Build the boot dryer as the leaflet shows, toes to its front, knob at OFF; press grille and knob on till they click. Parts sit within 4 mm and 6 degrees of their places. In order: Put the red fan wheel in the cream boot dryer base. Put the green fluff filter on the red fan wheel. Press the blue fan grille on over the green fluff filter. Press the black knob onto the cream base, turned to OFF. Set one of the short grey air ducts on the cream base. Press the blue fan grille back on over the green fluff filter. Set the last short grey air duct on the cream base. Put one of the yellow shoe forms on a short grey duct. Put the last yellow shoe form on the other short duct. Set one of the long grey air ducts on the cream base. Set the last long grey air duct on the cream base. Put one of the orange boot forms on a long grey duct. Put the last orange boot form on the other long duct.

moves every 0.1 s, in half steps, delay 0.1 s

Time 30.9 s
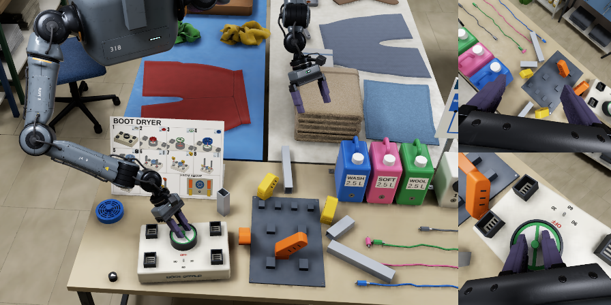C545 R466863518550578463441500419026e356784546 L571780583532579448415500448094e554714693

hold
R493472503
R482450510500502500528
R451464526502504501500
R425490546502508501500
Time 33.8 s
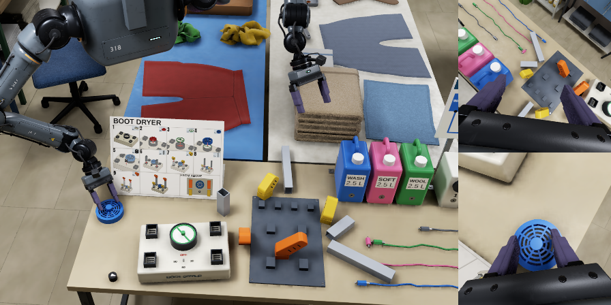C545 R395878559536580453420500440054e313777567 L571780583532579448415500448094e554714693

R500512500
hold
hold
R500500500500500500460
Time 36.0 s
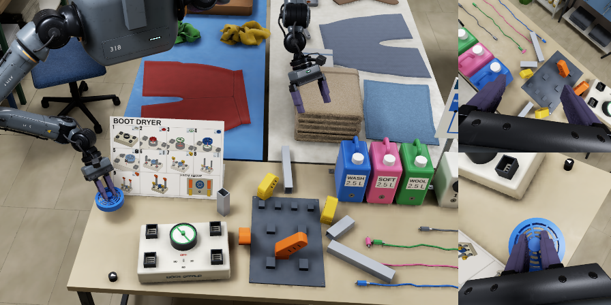C545 R399859556537581454423500437022e308768562 L571780583532579448415500448094e554714693

R565438462501490498500
R576454455499490497500
R580470453500492500500
R586482452500492500500
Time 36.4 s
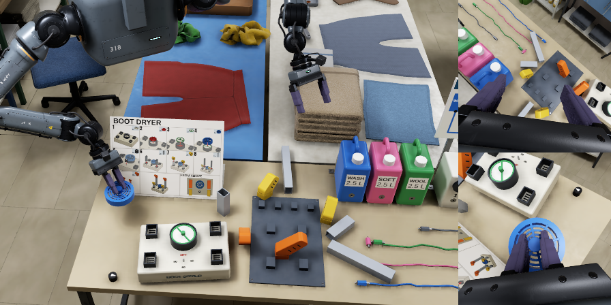C545 R412845549541580457427500432022e310765556 L571780583532579448415500448094e554714693

R585490449500492500500
R585496449502492501500
R587498450502492501500
R586500452500490500500
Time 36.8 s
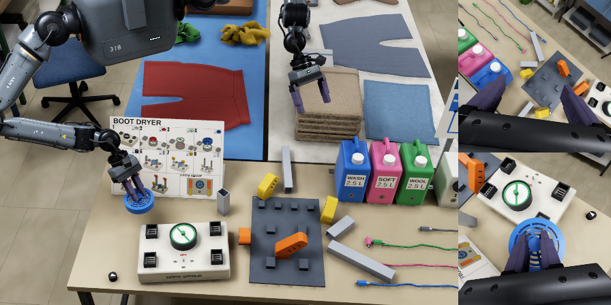C545 R431843538543580459431500427022e322770549 L571780583532579448415500447094e554714693

R586502452500490500500
R586506452501492498500
R586510452500492500500
R579520455500492500500
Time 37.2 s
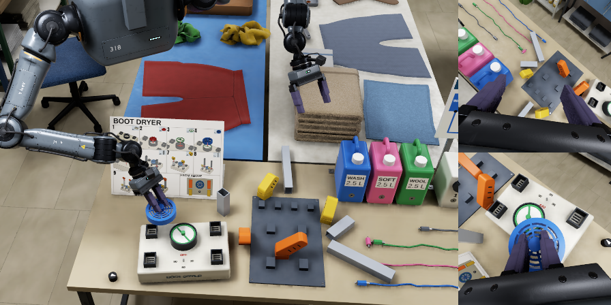C545 R451843527546580462436500423022e339777544 L571780583532579448415500447094e554714693

R569530460500492500500
R544536473500494500500
R522536487
R507524497
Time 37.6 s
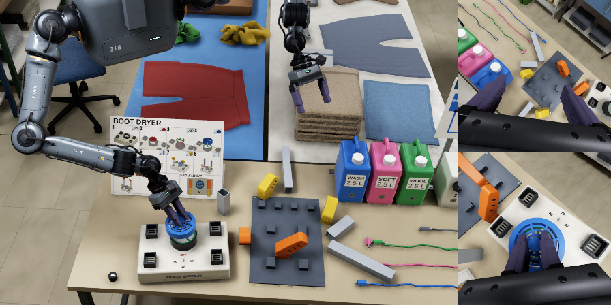C545 R466849518548581465440500420022e354780542 L572780583532579448415500447094e554714693

hold
hold
hold
R499510502
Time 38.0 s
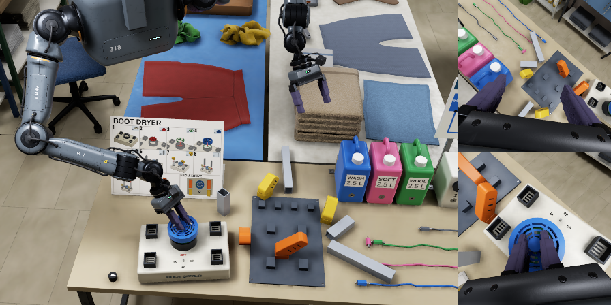C545 R467852518548581465441500420022e356780542 L571780583532579448415500448094e554714693

R499522502498498499500
R499526502
R500522500
R500512500
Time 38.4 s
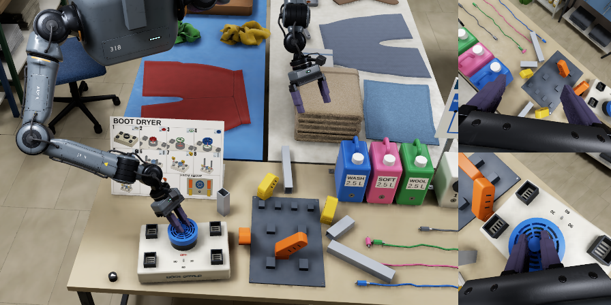C545 R466857518548580465441500419022e356781543 L571780583532579448415500448094e554714693

hold
hold
R500500500
R500502500
R500508500
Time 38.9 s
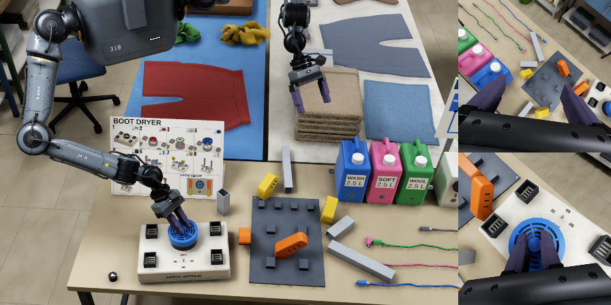C545 R466858518548580465441500419022e356781543 L571780583532579448415500448094e554714693

R500514500
R499522502
R499530502
R499530502
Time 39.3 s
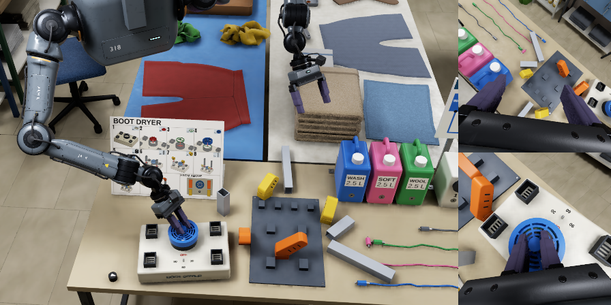C545 R466858518549580464441500419022e357781543 L571780583532579447415500448094e554714693

hold
hold
R500512500
R500498500
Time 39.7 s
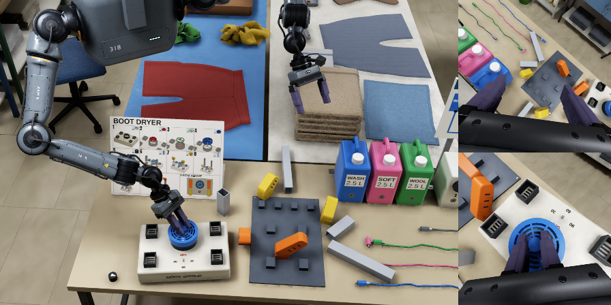C545 R466858518549579464441500419022e356781543 L571781583532579448415500448094e554714693

R500496500
R500494500
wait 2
R500494500500500500514
hold
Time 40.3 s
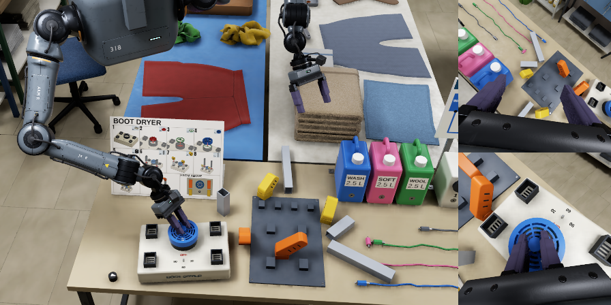C545 R466858518549580465441500419022e356781543 L571780583532579448415500448094e554714693

hold
hold
hold
hold
hold
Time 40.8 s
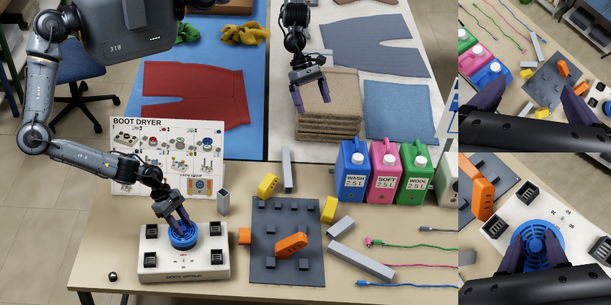C545 R467857518549580465441500419036e356781543 L571780583532579448415500448094e554714693

hold
hold
hold
R494474499500502500500
R484450492502504501522
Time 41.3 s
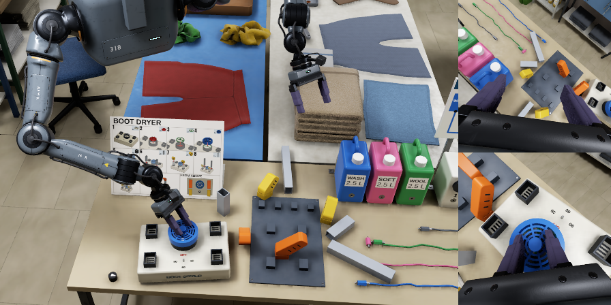C545 R466857518548580465441500419036e356781543 L572780583532579448415500448094e554714693

R460454478501516503500
R435474468502530504500
R424488468504534505500
R421494464504536505500
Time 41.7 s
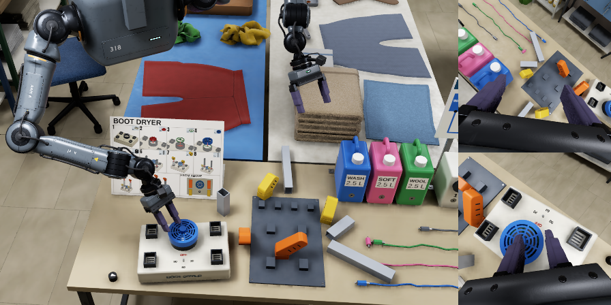C545 R456849513541582459429500429042e349779542 L571780583532579448415500448094e554714693

R424498463503536502500
R423500465503536502500
R420504466505536503500
R423506465505536503500
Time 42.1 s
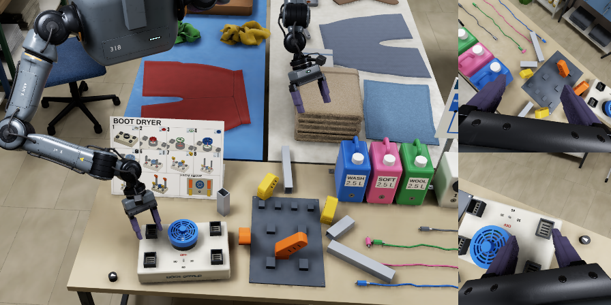C545 R436848504525584452411500454058e339778545 L571780583532579447415500448094e554714693

R424512468505536503500
R425518469505536503500
R427530470505536503500
R435540472503536502500
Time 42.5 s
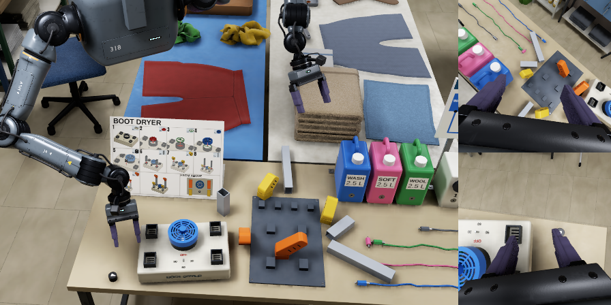C545 R422851497511586450403500477058e336779548 L571780583532579448415500448094e554714693

R447554479504536500500
R460566485504536500500
R470572491504536500500
R478570494504532500500
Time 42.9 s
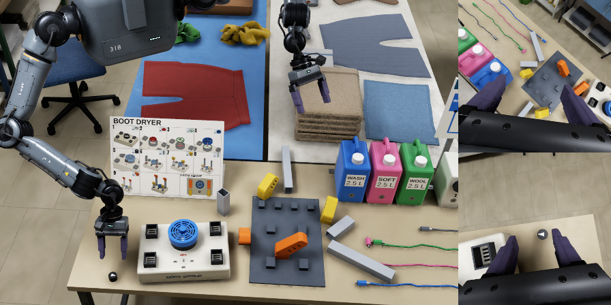C545 R411864493497588452400500505058e336782551 L571780583532579448415500448094e554714693

R485560498504526500500
R492544498503518499500
R496522500
R498506499500502500500
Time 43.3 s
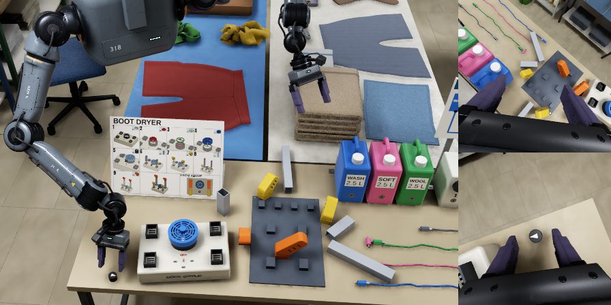C545 R408876492489589456403499522058e343786552 L572780583532579448415500447094e554714693

hold
hold
hold
hold
R499524490
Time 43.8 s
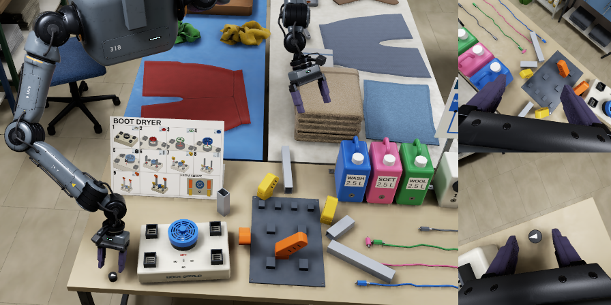C545 R408876492489589456403499523058e344786553 L571780583532579448415500448094e554714693

R497548482498498499500
R498548487
R499536495
R501520498
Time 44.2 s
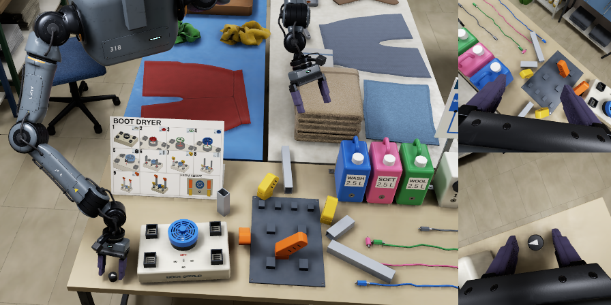C545 R407885489490589455402500522058e349787551 L571780583532579448415500447094e554714693

hold
hold
R497500501500500500460
R499500502500500500460
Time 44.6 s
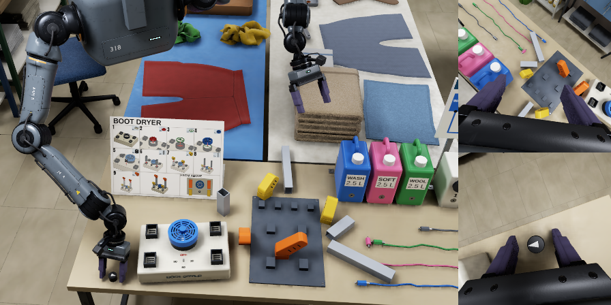C545 R407886489490589455402500522058e349787551 L571780583532579448415500448094e554714693

R500500500500500500460
hold
hold
R500500500500500500460
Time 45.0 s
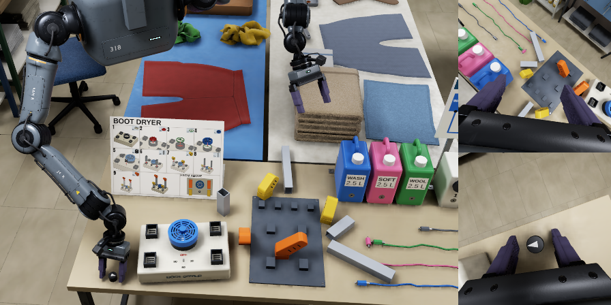C545 R407886489490589455402500522050e349787551 L571780583532579448415500448094e554714693

R500500500500500500464
hold
hold
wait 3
R502472501500498500500
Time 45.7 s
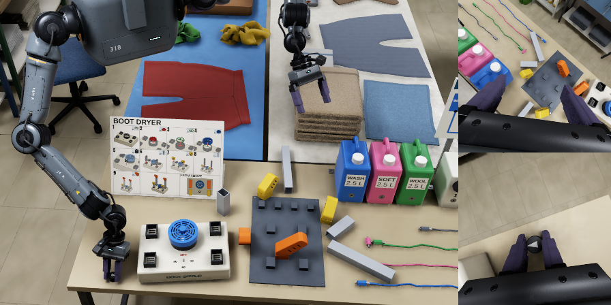C545 R407886489490589455402500522027e349787551 L571780583532579448415500448094e554714693

R503444499500494500500
R505438499500484500500
R512446500500472500500
R516450500500464500500
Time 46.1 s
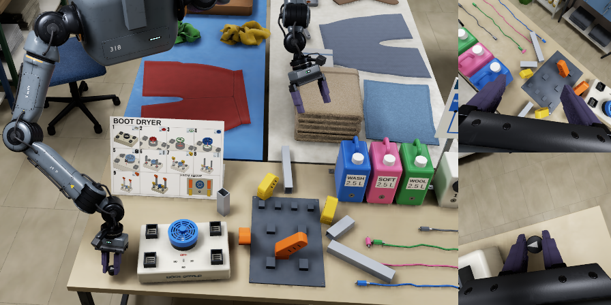C545 R408875489494589454401500513027e343785550 L571780583532579447415500448094e554714693

R517452499502464501500
R519452500502464501500
R524452503500464500500
R530458504500464500500
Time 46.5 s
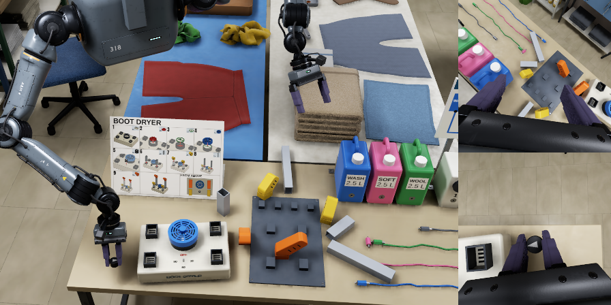C545 R413865489507589455401500485027e337779547 L572780583532579448415500448094e554714693

R536464503500464500500e496488491
R545470504501464498500
R548476506501464498500
R551480505500464500500
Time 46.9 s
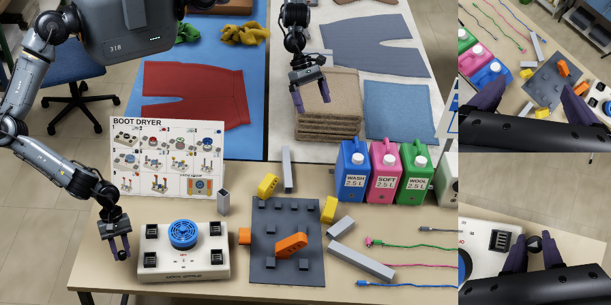C545 R421857491519589458409500458027e336775545 L571780583532579448415500448094e554714693

R552488506500464500500
R554492507500464500500
R552494506500464500500
R554496507500464500500
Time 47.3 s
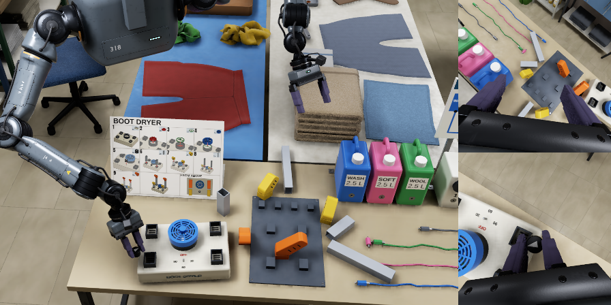C545 R433854492530589465424500435027e340774541 L571780583532579448415500447094e554714693

R555496506500466500500
R554498507500466500500
R551500508500464500500
R551502508500464500500
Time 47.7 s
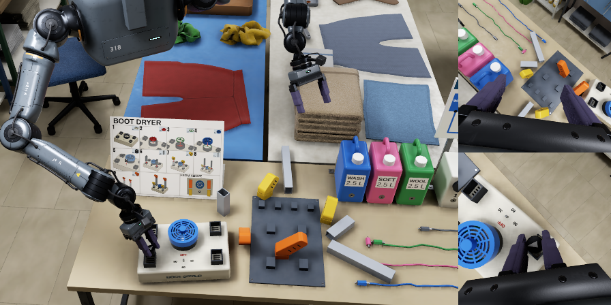C545 R445854494538589474445499417027e348773538 L571780583532579448415500447094e554714693

R552502506501464498500
R553504509501464498500
R551506508500464500500
R551508508500464500500
